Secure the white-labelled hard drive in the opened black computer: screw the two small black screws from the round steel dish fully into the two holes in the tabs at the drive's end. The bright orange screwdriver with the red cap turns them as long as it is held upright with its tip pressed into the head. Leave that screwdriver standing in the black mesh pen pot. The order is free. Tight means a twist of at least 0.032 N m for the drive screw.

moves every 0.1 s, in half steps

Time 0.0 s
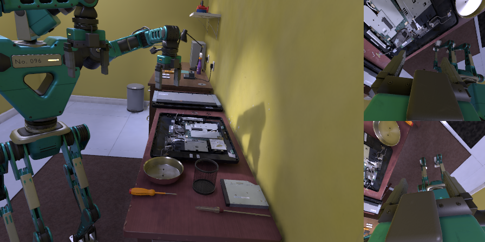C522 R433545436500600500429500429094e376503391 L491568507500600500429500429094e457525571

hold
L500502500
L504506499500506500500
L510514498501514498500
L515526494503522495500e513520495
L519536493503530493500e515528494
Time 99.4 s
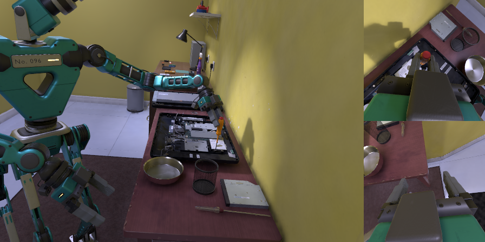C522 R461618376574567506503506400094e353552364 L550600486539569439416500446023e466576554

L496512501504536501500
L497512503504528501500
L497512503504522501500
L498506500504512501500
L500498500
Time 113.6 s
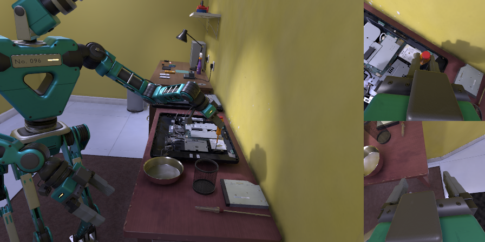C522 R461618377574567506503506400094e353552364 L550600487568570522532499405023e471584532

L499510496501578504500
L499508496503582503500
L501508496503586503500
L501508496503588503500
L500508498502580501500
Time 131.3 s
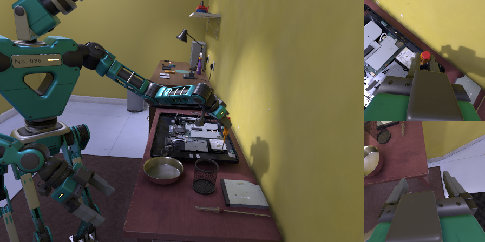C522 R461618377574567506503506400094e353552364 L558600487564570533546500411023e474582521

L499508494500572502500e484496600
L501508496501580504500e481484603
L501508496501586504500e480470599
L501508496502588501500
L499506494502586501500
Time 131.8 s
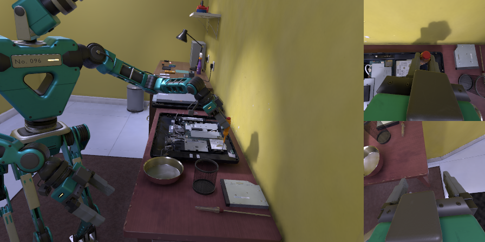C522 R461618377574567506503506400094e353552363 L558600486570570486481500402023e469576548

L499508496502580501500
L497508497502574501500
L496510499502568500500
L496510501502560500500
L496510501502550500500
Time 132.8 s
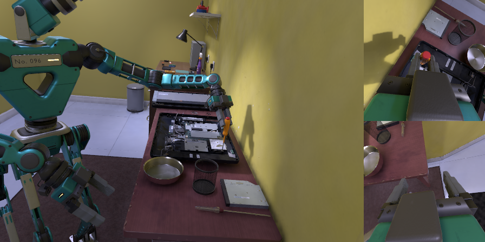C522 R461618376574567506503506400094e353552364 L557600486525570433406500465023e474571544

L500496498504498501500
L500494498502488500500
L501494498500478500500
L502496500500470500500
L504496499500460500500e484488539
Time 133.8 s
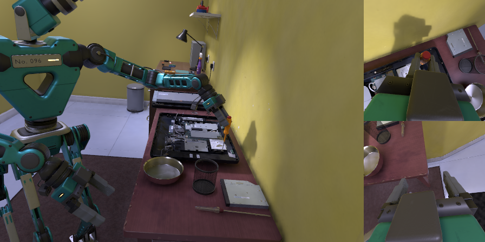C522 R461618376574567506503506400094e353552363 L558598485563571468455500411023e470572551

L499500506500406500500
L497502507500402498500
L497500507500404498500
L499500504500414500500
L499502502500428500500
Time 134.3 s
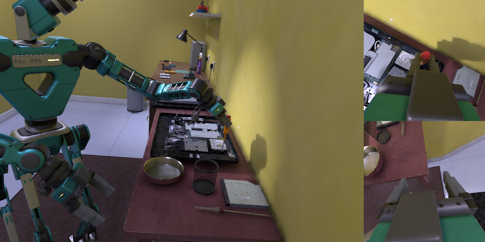C522 R461618376574567506503506400094e353552364 L558598487565571527539500408023e475580524

L497502503500442500500
L499500502502454500500
L500500500502464500500
L500502500500472500500
L498500500500484500500
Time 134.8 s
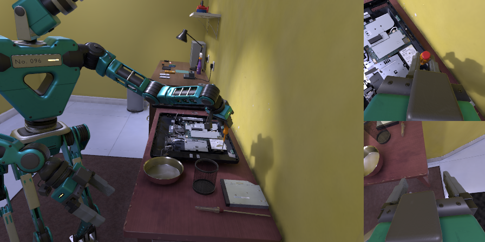C522 R461618376574567506503506400094e353552364 L558598487548570552574500432023e477575506

L498500500500494500500
hold
hold
hold
L502504500
L502506501
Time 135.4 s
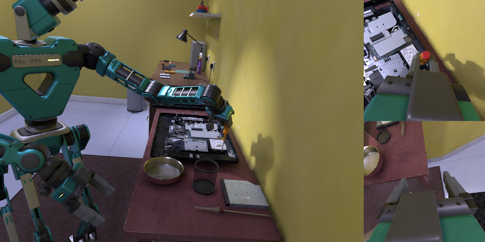C522 R461618377574567506503506400094e353552364 L558598487547570554576500434023e477575505

L502506501
L501506504500502500500
L500508502500510500500
L500512500500518500500
L500512498500524502500
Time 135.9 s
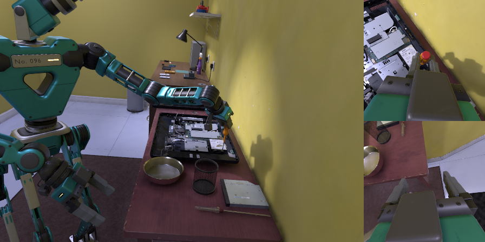C522 R461618377574567506503506400094e353552364 L558599488551570550571499429023e477577508

L500512498500532502500
L500512498499542502500
L499512496499552502500
L499510494501562504500
L499510494501572504500e484496598
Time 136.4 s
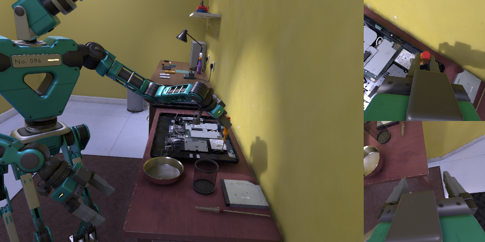C522 R461618377574567506503506400094e353552364 L558599487567570524534499406023e474582526

L501510496501580504500e482480607
L501510496503586503500
L501510496503588503500
L500510498502586501500
L498510499502580501500
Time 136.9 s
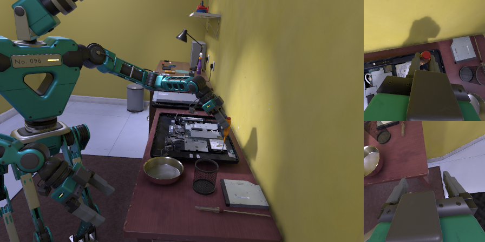C522 R461618377574567506503506400094e353552363 L558599486564570469457500410023e469573551

L496512499502574501500
L496512499502568501500
L496512501502560501500
L496514501502550500500
L497514503502540500500
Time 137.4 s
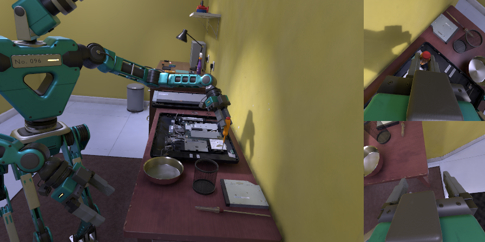C522 R461618376574567506503506400094e353552364 L557599485536570438414500450023e471571550

L499514502504530501500
L499514502504524501500
L498510500504516499500
L500502500504508501500
L502498500504498501500
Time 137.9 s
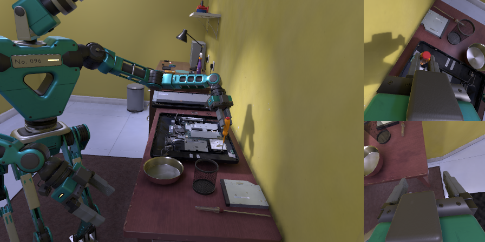C522 R461618377574567506503506400094e353552364 L557599485523570433406500467023e474570544

L500496498502488500500
L500494498500478500500
L502496500500470500500
L504498499500460500500e486488536
L506496501500448500500
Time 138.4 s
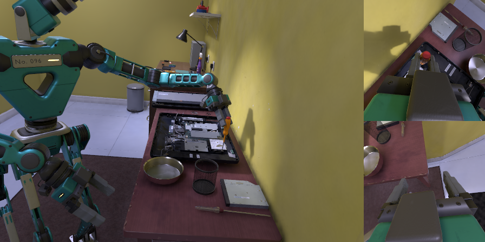C522 R461618377574567506503506400094e353552363 L558599485539571441416501445023e471569551

L504494501500436500500e490494521
L504496499498430500500e493524496
L505496503498424500500
L504498507498416500500e509540451
L499498506500406500500
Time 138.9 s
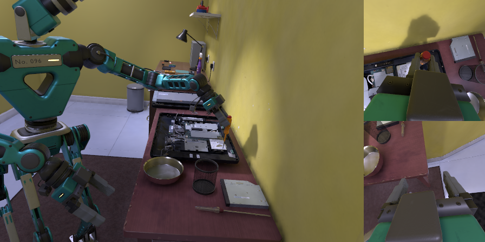C522 R461618377574567506503506400094e353552363 L559598486567571479470500405023e470574548

L497502505500402500500
L497502505500404498500
L497502505500416500500
L499500504500426500500
L499500502502440500500
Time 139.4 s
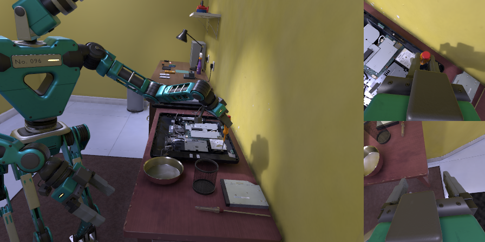C522 R461618376574567506503506400094e353552363 L558598487561571535551500414023e476580519

L498502500502454500500
L499502502500466500500
L499500502500472500500
L500500500500482500500
hold
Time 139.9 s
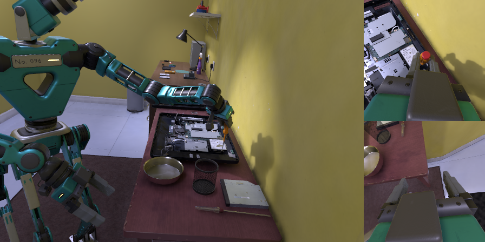C522 R461618376574567506503506400094e353552363 L558598487547571553575500434023e477575505

hold
hold
hold
L500504500
L499506502
L500506502
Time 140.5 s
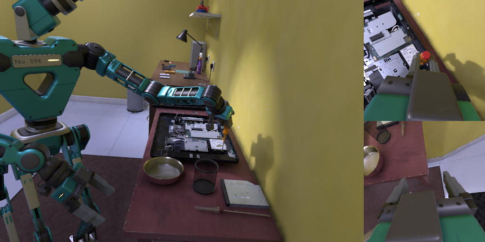C522 R461618377574567506503506400094e353552363 L558599487546571553575500434023e477575505

L503506503
L500508502500508500500
L500510500500518500500
L500510498500526500500
L500510498500532502500
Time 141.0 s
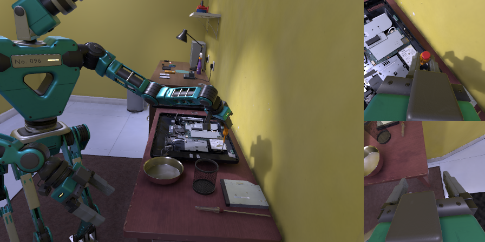C522 R461618377574567506503506400094e353552364 L558600488553570548567500426023e476578510

L499510496500542502500e493516565
L499510496500552502500
L499510496500562502500
L499508496501572504500
L501508496501580504500
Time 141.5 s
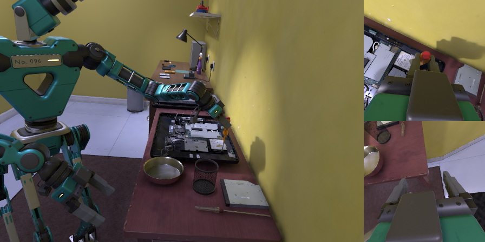C522 R461618377574567506503506400094e353552363 L558600487570570515521500402023e473581532

L501508496501586504500
L501508496501588504500
L501508496502586501500
L499508496502582500500
L497508497502576500500e501468520
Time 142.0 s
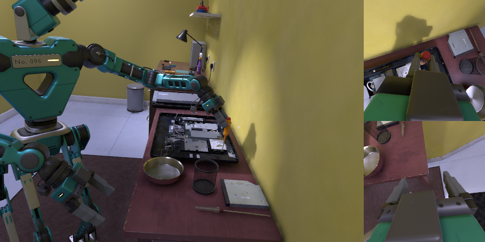C522 R461618376574567506503506400094e353552363 L558600486558571460444500417023e469571553

L496510499502568500500e508484498
L496510501502558500500
L496510501502548500500
L496512501502540501500
L499512502502532501500
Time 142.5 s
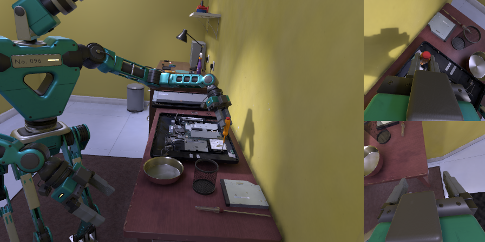C522 R461618377574567506503506400094e353552364 L557600486532570436410500455023e472570548

L498512500502524500500
L498512500504516499500
L498510500504508501500
hold
hold
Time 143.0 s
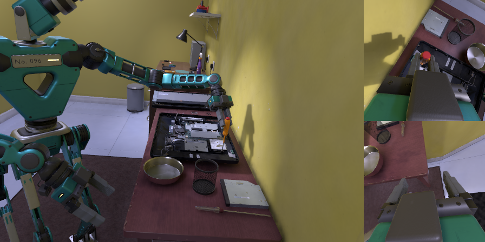C522 R461618376574567506503506400094e353552364 L557600486524570432406500467023e474570544

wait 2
L500504500
L500498500
L500496500
hold
L500496500500492500500
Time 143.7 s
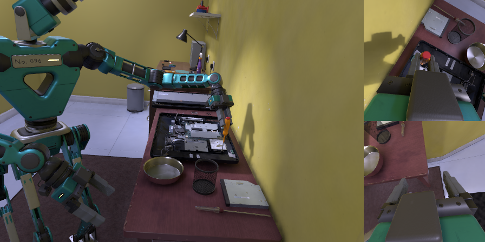C522 R461618377574567506503506400094e353552364 L557599486523571433406500467023e474569544

L501496498500482500500
L501496498500474500500
L502498500500468500500
L504498499500456500500
L506496499500444500500
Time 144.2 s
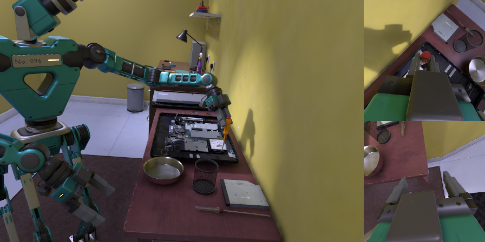C522 R461618377574567506503506400094e353552363 L558599485541571443419500442023e471569551

L504494501500434500500e489508513
L505494503498426500500e492538483
L503498505498418500500
L501500506500408500500
L497500507500402500500
